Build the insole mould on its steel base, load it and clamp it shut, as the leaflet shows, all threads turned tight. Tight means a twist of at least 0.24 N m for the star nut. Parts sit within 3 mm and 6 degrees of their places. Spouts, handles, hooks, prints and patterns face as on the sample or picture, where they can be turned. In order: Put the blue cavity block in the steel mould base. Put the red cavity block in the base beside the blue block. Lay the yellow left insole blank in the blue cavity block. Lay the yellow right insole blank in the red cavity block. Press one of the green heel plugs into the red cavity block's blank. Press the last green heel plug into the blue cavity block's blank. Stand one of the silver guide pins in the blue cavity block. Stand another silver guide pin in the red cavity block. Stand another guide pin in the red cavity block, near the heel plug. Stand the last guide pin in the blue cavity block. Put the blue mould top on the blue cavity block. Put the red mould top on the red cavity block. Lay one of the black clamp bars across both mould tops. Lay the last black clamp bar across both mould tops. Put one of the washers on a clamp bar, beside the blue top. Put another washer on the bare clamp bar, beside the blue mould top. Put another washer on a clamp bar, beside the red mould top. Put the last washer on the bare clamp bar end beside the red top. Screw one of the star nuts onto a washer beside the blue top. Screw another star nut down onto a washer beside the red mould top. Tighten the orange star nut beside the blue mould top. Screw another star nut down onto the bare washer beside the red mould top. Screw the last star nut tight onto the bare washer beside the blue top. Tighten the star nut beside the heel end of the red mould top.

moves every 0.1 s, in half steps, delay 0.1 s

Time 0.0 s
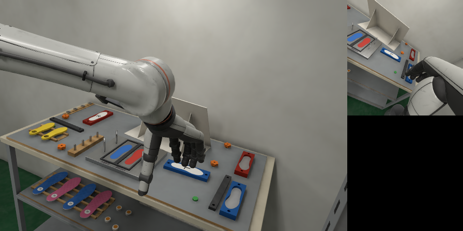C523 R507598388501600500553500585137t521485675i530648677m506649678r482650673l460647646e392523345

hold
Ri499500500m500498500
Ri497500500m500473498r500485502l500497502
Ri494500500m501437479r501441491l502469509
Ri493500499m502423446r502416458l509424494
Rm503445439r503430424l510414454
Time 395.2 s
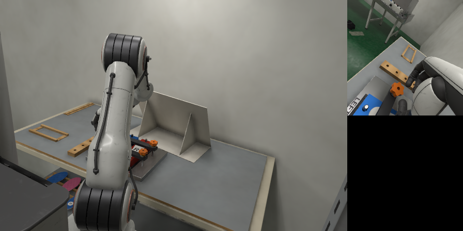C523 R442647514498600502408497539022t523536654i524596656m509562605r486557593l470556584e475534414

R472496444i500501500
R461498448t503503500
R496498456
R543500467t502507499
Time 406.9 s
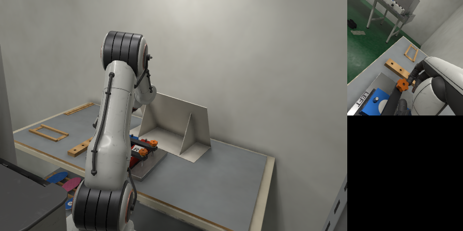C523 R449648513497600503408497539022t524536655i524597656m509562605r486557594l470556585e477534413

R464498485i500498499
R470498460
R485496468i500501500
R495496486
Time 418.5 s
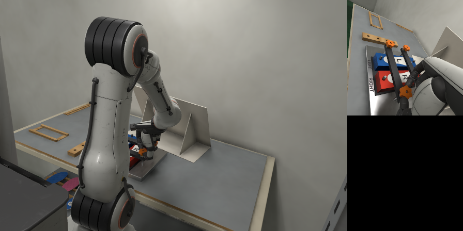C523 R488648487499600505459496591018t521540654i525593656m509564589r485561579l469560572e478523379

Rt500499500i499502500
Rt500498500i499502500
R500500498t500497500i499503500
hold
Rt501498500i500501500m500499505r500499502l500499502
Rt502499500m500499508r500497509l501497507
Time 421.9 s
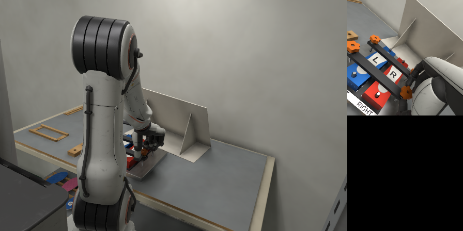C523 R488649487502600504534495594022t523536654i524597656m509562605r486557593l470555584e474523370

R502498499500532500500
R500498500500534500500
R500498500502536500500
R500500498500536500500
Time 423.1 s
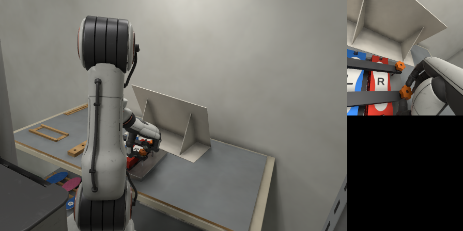C523 R488648486504600503584495553022t523536654i524597656m509562605r486557593l470555584e472524381

hold
Rt501505500i500496500
Rt501511501i501490501
R503498497t501504499i501497499m500500499l500500499
Rt501510496i502491495m500500496r500501496l500501497
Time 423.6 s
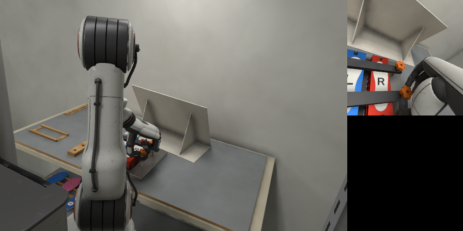C523 R488648486504600503584495554015t524541655i524593657m509562605r486557593l470555584e473524381

Rt502518491i503483490m500499495r500500496l501500496
Rt501520491i503481490m500500495r500500496l501501496
Rt502521491i504480491m500500495r500500496l501501496
Rt502520492m500500496r500500496
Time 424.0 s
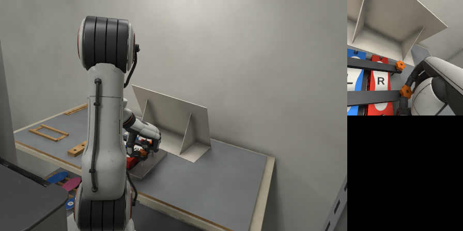C523 R488649486504600503584495554013t525543653i525592655m509562599r486557588l470556579e472524381

Rm500500496r500501496l500501497
Rm500500496r500501496l500501497
R502498500502504500500
R500498500502510500500m500500496r499501496l500501497
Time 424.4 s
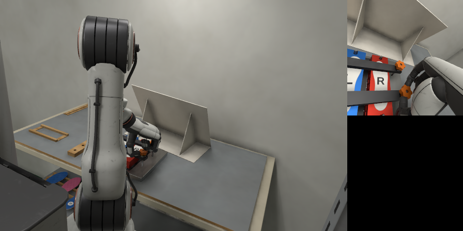C523 R488649486504600504585495552013t525543654i526592655m509562594r486558583l470558576e472524381

R500498500500516500500
R502498500500518500500t502520491i502480491m500501497r499501497l500501498
R502498499500518500500
R502498499500518500500m500502498r500502499l500501499
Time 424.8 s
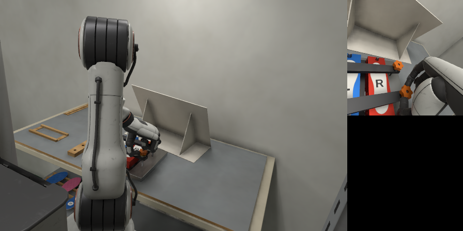C523 R488649486504600503591495540013t522543654i525592655m509563590r486559580l469559573e472524385

R503498497500520500500
R503498497500520500500
R501498496500518502500
R501498494500514502500t508521491
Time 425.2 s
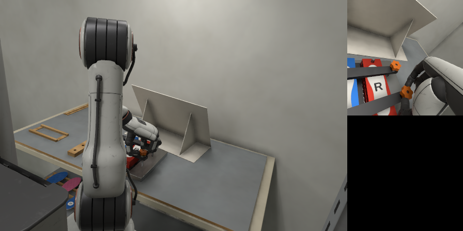C523 R487649487504600503595495530014t519543654i525592655m509564589r486560580l469560572e471525388

R503498497500498500500
hold
hold
hold
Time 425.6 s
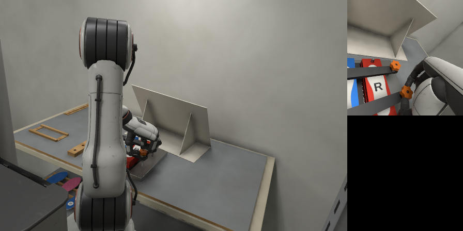C523 R488649487504600503595495532014t520542654i525592655m509564589r486560580l469560572e471525388

R500498498
Rt506516494i502486494
Rt502506498i500495498
Rt500499500i500500501
Rt500499500i500501500
Rt500498500i500501500
Rt501498500i500502499
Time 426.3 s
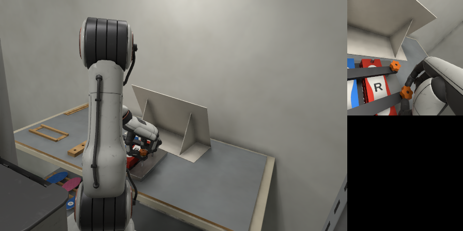C523 R488649487504600503595495531018t519540654i525594656m509564589r486560580l469560572e471525388

Rt501494502i499505500m500499503r500499502l500499502
Rt502494500i499506500m500499508r500498506l500500504
Rt503495500m500497511r500498505l500498505
Rm500498510r500498509l502497508
Rm500500508l501497506
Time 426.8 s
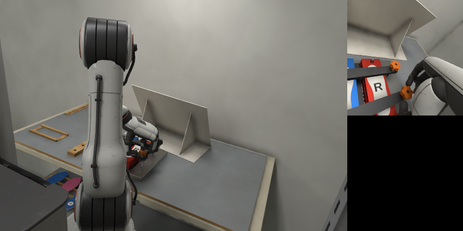C523 R487649487504600503595495531026t522534654i524600656m509561598r486558585l468558577e471525388

Rr500499506l501499503
R502496499m500501503r500500503l500500502
R502486499r500500503l501500502
R500476498
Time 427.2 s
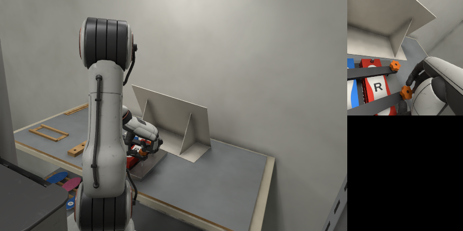C523 R488648487504600503595495531027t523533654i524600656m509562605r486557593l469556583e471525388

R500468498l501499502
R499462494
R497450487
R491436477500498498500
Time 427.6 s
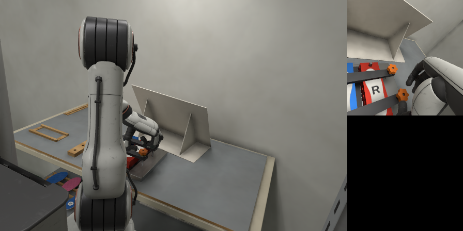C523 R487641486504600503595495531027t523533654i524600656m509562605r486557594l470555585e472524382

R487426468
R486424464500498500500
R489436469
R491456477
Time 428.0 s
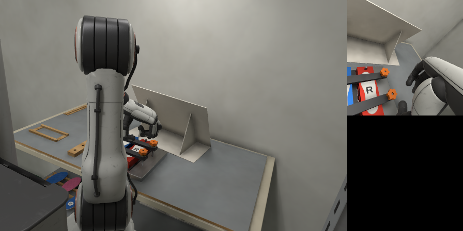C523 R484625480505600504594494532027t523533654i524600656m509562605r486557594l470555585e475523368

R495478488498500500500
R499492496
hold
hold
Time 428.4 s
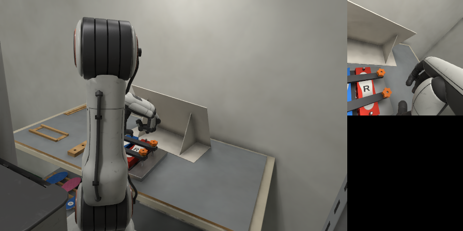C523 R483621477505600504594494532027t523533654i524600656m509562605r486557594l470555585e475523366

hold
hold
hold
hold
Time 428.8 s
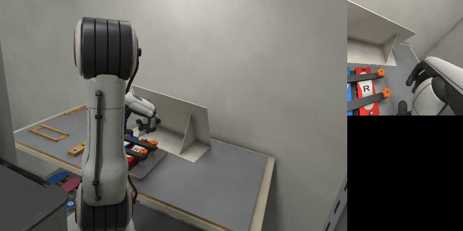C523 R483621477505600503594494532027t523533654i524600656m509562605r486557594l470555585e475523366

hold
hold
hold
hold
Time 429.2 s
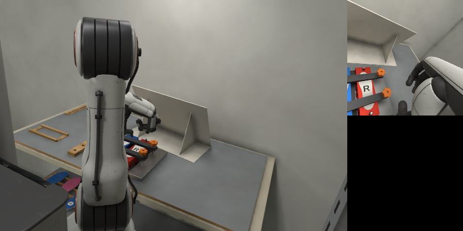C523 R483621477505600503594494532027t523533654i524600656m509562605r486557594l470555585e475523366

done
